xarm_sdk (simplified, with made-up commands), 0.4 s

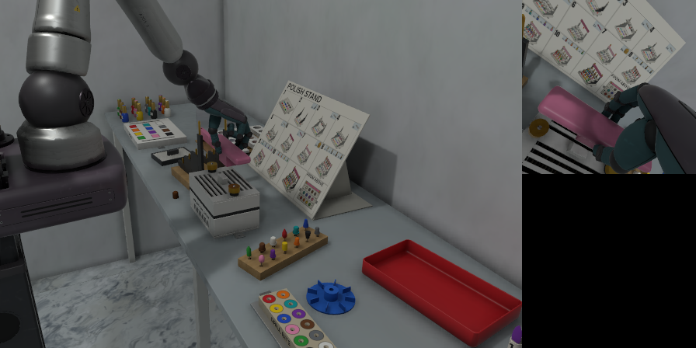R 442 126 191, 0 0 -100, 100 -6 0, 33, tips 16 22 124, 25 71 125, 7 71 125, -10 42 56, -22 41 51. Base. Camera -23 -860 599, 45 80 -40, 87 -49 1
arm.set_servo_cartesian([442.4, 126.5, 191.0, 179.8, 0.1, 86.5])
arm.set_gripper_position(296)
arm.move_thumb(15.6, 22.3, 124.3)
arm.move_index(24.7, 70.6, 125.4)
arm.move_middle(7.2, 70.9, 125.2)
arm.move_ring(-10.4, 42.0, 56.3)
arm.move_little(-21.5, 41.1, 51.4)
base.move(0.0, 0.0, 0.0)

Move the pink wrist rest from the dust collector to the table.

arm.set_servo_cartesian([529.6, 122.1, 135.9, 179.9, 0.1, 86.4])
arm.set_gripper_position(165)
arm.move_thumb(20.3, 64.4, 106.3)
arm.move_index(21.5, 48.2, 118.4)
arm.move_middle(5.5, 49.4, 117.0)
arm.move_ring(-10.1, 41.8, 56.5)
arm.move_little(-21.1, 41.1, 51.4)
base.move(-0.2, 0.0, 0.0)
